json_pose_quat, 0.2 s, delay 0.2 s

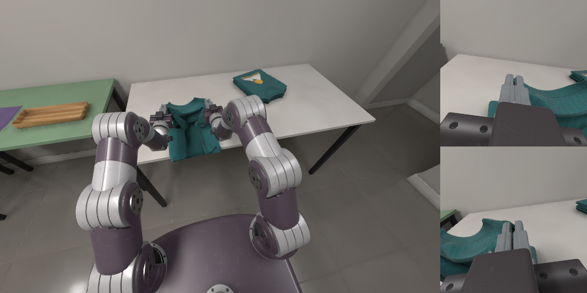R 688 -112 999, 99 12 2, 12 -99 0, 6. L 694 107 1000, 99 -13 2, -13 -99 0, 3. Base. Camera 17 -17 1500, 60 -14 -79, -23 -97 0
{"right": {"position": [0.688, -0.112, 0.999], "rotation": [0.041, -0.699, -0.041, -0.712], "gripper": 0.006}, "left": {"position": [0.694, 0.107, 1.000], "rotation": [0.045, 0.700, -0.044, 0.711], "gripper": 0.003}, "base": [0.000, 0.000, 0.000]}

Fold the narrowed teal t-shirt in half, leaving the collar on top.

{"right": {"position": [0.647, -0.114, 0.964], "rotation": [0.046, -0.691, -0.041, -0.720], "gripper": 0.002}, "left": {"position": [0.653, 0.105, 0.964], "rotation": [0.050, 0.691, -0.046, 0.720], "gripper": 0.002}}
